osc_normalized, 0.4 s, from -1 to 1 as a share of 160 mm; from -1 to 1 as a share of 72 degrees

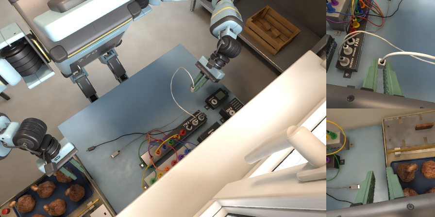R 475 -335 197, 57 6 -82, 10 -99 0, 23. L 478 223 147, 0 -71 -70, -100 6 -6, 12. Base. Camera 722 -190 991, -28 27 -92, 65 76 3

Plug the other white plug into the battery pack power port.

[0.000, 0.000, 0.000, 0.000, 0.000, 0.000, 0.59, 0.617, 0.092, -0.112, -0.004, 0.042, 0.045, 1.00, 0.000, 0.000, 0.000]
